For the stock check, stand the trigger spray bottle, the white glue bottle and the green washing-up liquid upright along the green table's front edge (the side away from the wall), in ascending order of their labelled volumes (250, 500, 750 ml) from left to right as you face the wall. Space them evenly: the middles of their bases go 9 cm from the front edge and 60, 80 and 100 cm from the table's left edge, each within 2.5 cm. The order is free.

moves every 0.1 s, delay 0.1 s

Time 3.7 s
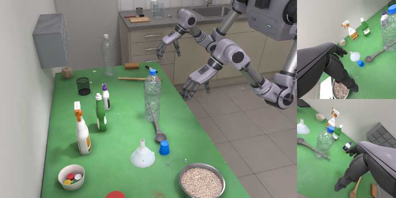C533 R529640579500600500403500474096t515488623i526605624m505606625r484606622l460602603e600641629 L551640479500600500597500525096t515512623i526395624m505394625r484394622l460398603e638640472

hold
R500498500 L500498500
R500494500e500494500 L500494500e500494500
R500488500e501488500 L500488500e500488500
R500482500e501481500 L500482500e501481500
R500478500e499478500 L500478500e499478500
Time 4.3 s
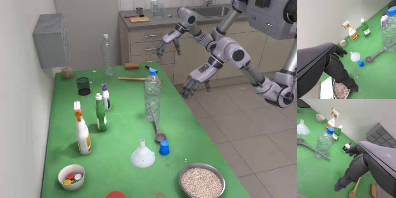C533 R529636579500600500403500474096t515488623i526605624m505606625r484606622l460602603e600637629 L551637479500600500597500525096t515512623i526395624m505394625r484394622l460398603e638636472

R500473500e496476500 L500473500e497476499
R500473500e496476500 L499472500e497476499
R499476500e499478500 L499476500e499478500
R500478500e500478500 L500479500e500478500
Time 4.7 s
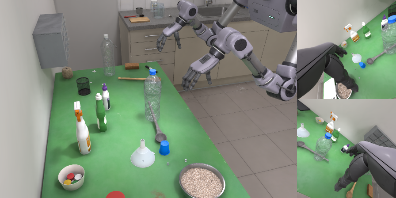C533 R529626579500600500403500474096t515488623i526605624m505606625r484606622l460602603e599627629 L551626479500600500597500525096t515512623i526395624m505394625r484394622l460398603e637626472

R500478500e500478500 L501479500e501478500
R500478500e500478500 L501478500e500478500
R500480500e501479500 L500479500e501479500
R500479500e501478500 L500478500e500478500
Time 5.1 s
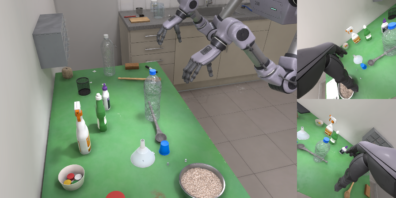C533 R529617579500600500403500474096t515488623i526605624m505606625r484606622l460602603e599618628 L551617479500600500597500525096t515512623i526395624m505394625r484394622l460398603e637617472

R500479500e501478500 L500479500e500478500
R500478500e500478500 L500479500e500478500
R500478500e500478500 L500478500e500478500
R500479500e501479500 L500480500e501479500
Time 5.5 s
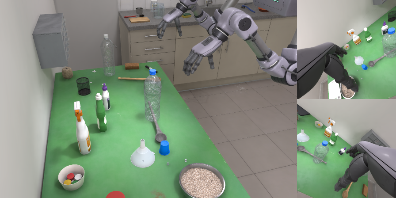C533 R529608579500600500403500474096t515488623i526605624m505606625r484606622l460602603e599609628 L551608479500600500597500525096t515512623i526395624m505394625r484394622l460398603e637608472

R500478500e500478500 L500478500e500478500
R500478500e500478500 L500478500e500478500
R500478500e500478500 L500477500e500478500
R500480500e501479500 L500480500e501479501
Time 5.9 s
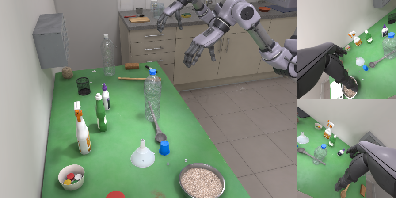C533 R529599579500600500403500474096t515488623i526605624m505606625r484606622l460602603e599600628 L551599479500600500597500525096t515512623i526395624m505394625r484394622l460398603e637599472

R500484500e504480500 L500484500e503480502
R500490500e505486500 L500490500e504486502
hold
hold
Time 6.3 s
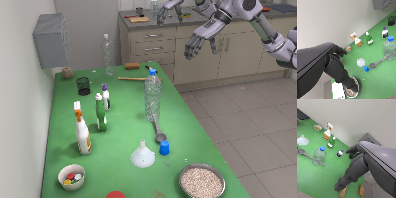C533 R529593579500600500403500474096t515488623i526605624m505606625r484606622l460602603e600594629 L551593479500600500597500525096t515512623i526395624m505394625r484394622l460398603e639593472

hold
hold
hold
B501500499
B505498496
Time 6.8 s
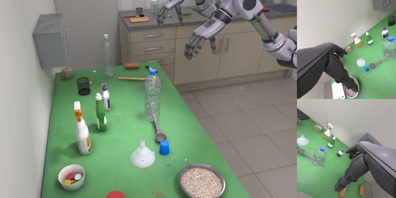C533 R529593579500600500403500474096t515488623i526605624m505606625r484606622l460602603e600595629 L551593479500600500597500525096t515512623i526395624m505394625r484394622l460398603e638594472

B514495491
B524491484
B534488477
B543484471
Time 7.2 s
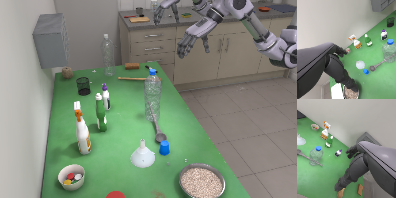C533 R521593585500600500402500478096t515488623i526605624m505606625r484606622l460602603e594595632 L539593484500600500598500521096t515512623i526395624m505394625r484394622l460398603e626594474

B550481466
B555479462
B560477458
B565475455
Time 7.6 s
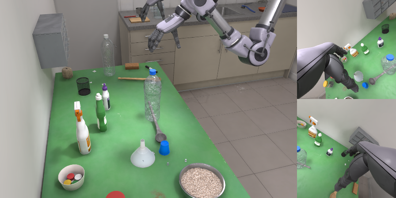C533 R501593602500600500401500489096t515488623i526605624m505606625r484606622l460602603e578595641 L508593500500600500599500511096t515512623i526395624m505394625r484394622l460398603e593594481

B568473453
B568473453
B567474454
B566475455
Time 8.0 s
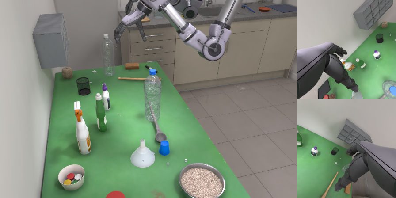C533 R479593627500600500400500502096t515488623i526605624m505606625r484606622l460602603e560595655 L472593524500600500600500498096t515512623i526395624m505394625r484394622l460398603e554594494

B563476456
B557478460
B551480464
B543483470
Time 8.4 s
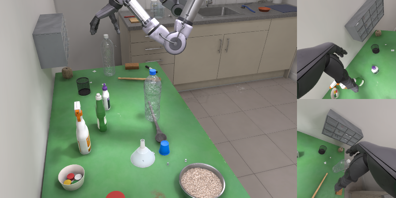C533 R461593651500600500401500514096t515488623i526605624m505606625r484606622l460602603e546595669 L443593550500600500599500486096t515512623i526395624m505394625r484394622l460398603e521594510

B535487476
B527490482
B518494488
B509497494
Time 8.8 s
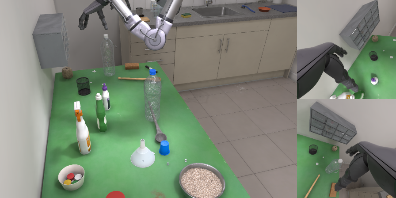C533 R454593663500600500402500519096t515488623i526605624m505606625r484606622l460602603e540595677 L430593564500600500598500480096t515512623i526395624m505394625r484394622l460398603e506594520

hold
hold
hold
hold
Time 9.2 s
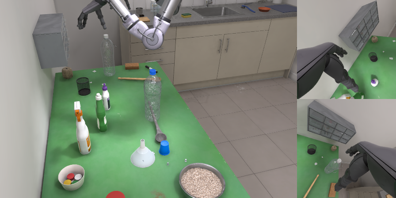C533 R454593664500600500402500519096t515488623i526605624m505606625r484606622l460602603e540595677 L430593564500600500598500480096t515512623i526395624m505394625r484394622l460398603e505594520

L500501499502497499500t500499500i500501500m500501500r500501500l500501501
L500503498504494497500t500496501i500504501m500505500r500505500l501503502
L500507496507487495500t500492501i499507501m500508500r501508500l501506503
L499511495511481493500t500490501i499509501m500510500r501510500l502507504
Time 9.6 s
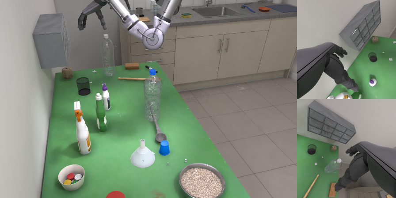C533 R454593664500600500402500519096t515488623i526605624m505606625r484606622l460602603e540595677 L430595564504600506599497489094t515508624i525399625m505399625r484399622l461401605e505593519

L499515494515475490500t500494500i499510500m500511500r501510500l502508503
L499517493517470489500t500495500i500504500m500505500r500505500l501504502
L499518492517467488500t500495500i500503500m500504500r500504500
L499519492517466487500t500495501m500501500l500501501
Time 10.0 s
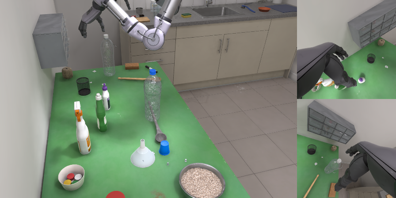C533 R454593664500600500402500519096t515488623i526605624m505606625r484606622l460602603e540595677 L430601562511594531595481526077t515499624i525407626m505408625r485408622l463408608e507593514

L499519493517465487500t500488501i500506500m500504500
L500520494517465488500t500499500i500501500m500501500
L501520495516465488500t500497500i500501500m500501500
L501521495516464487500t500505499i500499500m500499500
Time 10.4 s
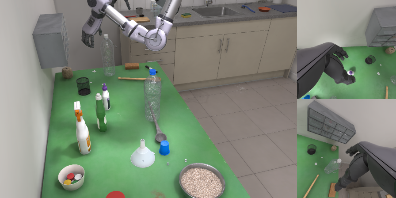C533 R454593664500600500402500519096t515488623i526605624m505606625r484606622l460602603e540595677 L430609560505582557567455559068t515494625i524410626m505410625r485409622l463411609e509593511

L501519496515464487500
L502520496515464487500
L502520496514464486500
L502520497514463486500
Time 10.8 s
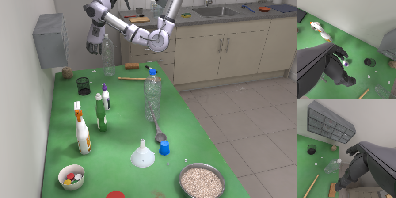C533 R454593664500600500402500519096t515488623i526605624m505606625r484606622l460602603e540595677 L430617559486569571521432570072t515497624i524410626m505409625r485409622l463411609e511593509

L502519498514464487500
L502520499514464486500
L502519499514464486500
L502518500514464486500
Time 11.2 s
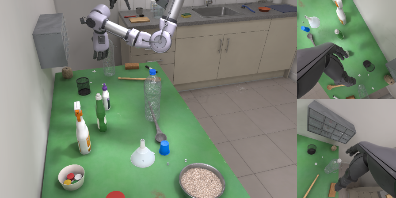C533 R454593664500600500402500519096t515488623i526605624m505606625r484606622l460602603e540595677 L429624559462560570474420554072t515497624i524410626m505409625r485409622l463411609e514594509

L503518500513464486500
L502518500513464485500
L501518501513464485500
L501517501513465485500
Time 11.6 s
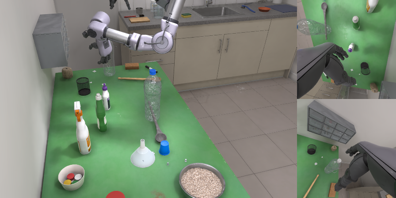C533 R454593664500600500402500519096t515488623i526605624m505606625r484606622l460602603e540595677 L429631558441558556439423515072t515497624i524410626m505409625r485409622l463411609e516595510

L502517501513465485500
L501516501513464484500
L501516502512465484500
L500516502512465484500
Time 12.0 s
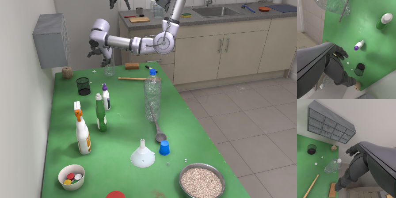C533 R454593664500600500402500519096t515488623i526605624m505606625r484606622l460602603e540595677 L429639558431565534427440467072t515497624i524410626m505409625r485409622l463411609e517596512

L500516502513465484500
L500516501513465484500
L500515501513465484500
L499515501513465484500
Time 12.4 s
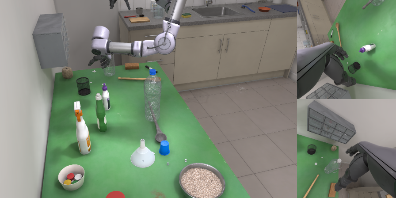C533 R454593664500600500402500519096t515488623i526605624m505606625r484606622l460602603e540595677 L429646558436576513443465426072t515497624i524410626m505409625r485409622l463411609e519597513

L498516501513465483500
L498516501513465483500
L499515501513465483500
L499516500513465483500
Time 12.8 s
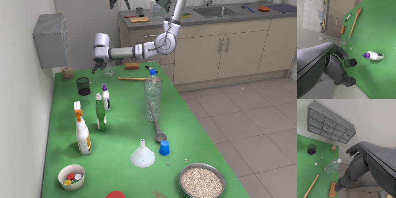C533 R454593664500600500402500519096t515488623i526605624m505606625r484606622l460602603e540595677 L429652558453588500482491402072t515497624i524410626m505409625r485409622l463411609e519597514

L499517499513465482500
L499517499513466483500
L499517499513467483500
L499518499513467483500
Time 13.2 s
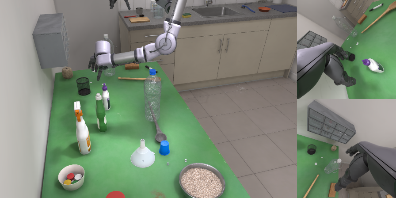C533 R454593664500600500402500519096t515488623i526605624m505606625r484606622l460602603e540595677 L430660557478598500531507405072t515497624i524410626m505409625r485409622l463411609e520598516

L499516499512468484500
L500516498512470485500
L501517498511472485500
L502517498511474486500
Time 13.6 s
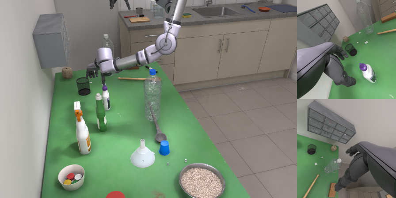C533 R454593664500600500402500519096t515488623i526605624m505606625r484606622l460602603e540595677 L431667557498599512570510429072t515497624i524410626m505409625r485409622l463411609e520598517

L501515499510476487500
L502514499509478488500
L502512499507482490500
L503511499506484492500
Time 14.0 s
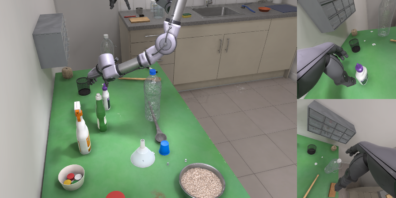C533 R454593664500600500402500519096t515488623i526605624m505606625r484606622l460602603e540595677 L432673557509596526589504455072t515497624i524410626m505409625r485409622l463411609e520599518

L502508499504489494500
L501505499503493496500
hold
L500501500501499500500
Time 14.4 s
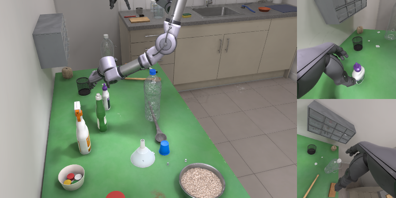C533 R454593664500600500402500519096t515488623i526605624m505606625r484606622l460602603e540595677 L432675557512594532594500466072t515497624i524410626m505409625r485409622l463411609e520599519

hold
hold
L500504501t500497500m500502500r500502500l500501500
L501509503t500496500i500503500m500504500r500504500l500502500
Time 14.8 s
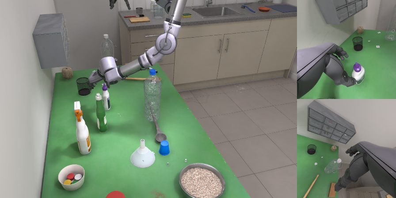C533 R454593664500600500402500519096t515488623i526605624m505606625r484606622l460602603e540595677 L432676557512594533594500466071t515496624i524410626m505410625r485409622l463412609e520599519

L502516506t500492500m500502500
L502522508t500498500i500499500m500501500r500501500
L503527510i500501500m500501500r500501500
L503530511499500500500
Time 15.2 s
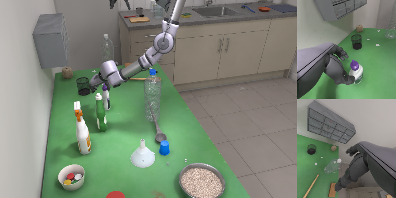C533 R454593664500600500402500519096t515488623i526605624m505606625r484606622l460602603e540595677 L433684560512594533594500466065t515492624i524412626m505412625r486413622l464416611e516599524

L503528510
L502524509
L502518506
L503515505
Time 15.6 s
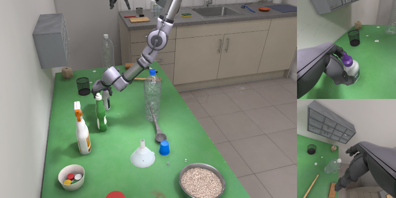C533 R454593664500600500402500519096t515488623i526605624m505606625r484606622l460602603e540595677 L434694564512594532594500466064t515492624i524413626m505413625r486413622l464416611e509597532

L502510502
L501506502
L500502501
hold
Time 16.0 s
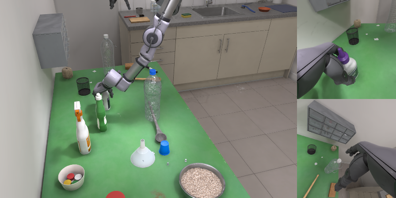C533 R454593664500600500402500519096t515488623i526605624m505606625r484606622l460602603e540595677 L435697565512594532594500466064t515492624i524413626m505413625r486413622l464416611e506596535

hold
Lt500498500m500502500r500502500
Lt500494500i500504500m500505500r500505500l500500499
Lm500505500l500500499
Lt500495500i500504500m500505500r500505500l500499499
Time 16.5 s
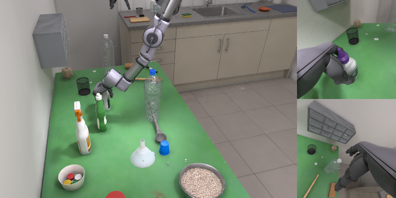C533 R454593664500600500402500519096t515488623i526605624m505606625r484606622l460602603e540595677 L435697565512594532594500466056t515488624i524416626m505417625r486417622l465419611e506596535

Lt500496500i500504500m500505500r500505500l499497498
Lt500496500i500504500m500505500r500505500l499497498
Lt500496500i500505500m500505500r500505500l498493498
Lt500496500i500505500m500505500r500505500l498492498
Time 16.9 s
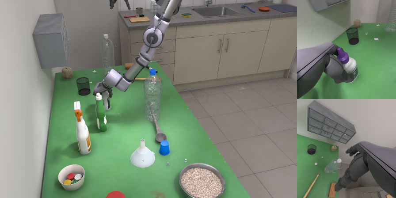C533 R454593664500600500402500519096t515488623i526605624m505606625r484606622l460602603e540595677 L435697565512594532594500466046t515483624i523421626m505423625r487423622l465419611e506596535

Lt500496500i500502500m500505500r500505500
Li500500499m500505500r500505500
Lt500502500m500505500r500505500
Lt500495499i500505499m500501499
